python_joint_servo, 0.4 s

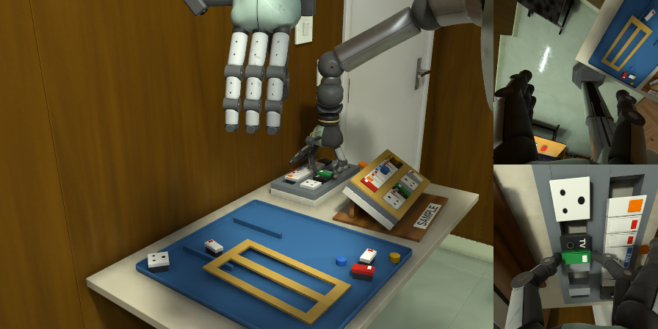R joints 73 74 -104 82 -59 -1 122, 442 -552 59, 2 0 -100, 92 -39 2, 43, tips 0 -30 145, 23 104 128, 0 31 146, -23 101 130. L joints -26 136 50 124 -74 40 -110, 418 245 457, 0 0 -100, 0 -100 0, 126, tips 0 76 145, 23 -74 147, 0 -74 147, -23 -74 147. Torso joints 892. Base. Camera 279 813 598, 27 -90 -35, -96 -28 -2
right.servo_j([1.276, 1.285, -1.809, 1.437, -1.023, -0.024, 2.130])
right.gripper.move(0.043)
right.move_thumb(0.000, -0.030, 0.145)
right.move_index(0.023, 0.104, 0.128)
right.move_middle(0.000, 0.031, 0.146)
right.move_ring(-0.023, 0.101, 0.130)
left.servo_j([-0.452, 2.382, 0.864, 2.167, -1.291, 0.700, -1.917])
left.gripper.move(0.126)
left.move_thumb(0.000, 0.076, 0.145)
left.move_index(0.023, -0.074, 0.147)
left.move_middle(0.000, -0.074, 0.147)
left.move_ring(-0.023, -0.074, 0.147)
torso.move(0.892)
base.move(0.000, 0.000, 0.000)

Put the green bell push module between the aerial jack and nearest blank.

right.servo_j([1.312, 1.318, -1.784, 1.480, -1.083, -0.032, 2.135])
right.gripper.move(0.048)
right.move_thumb(0.000, -0.033, 0.145)
right.move_index(0.023, 0.103, 0.128)
right.move_middle(0.000, 0.033, 0.146)
right.move_ring(-0.023, 0.101, 0.131)
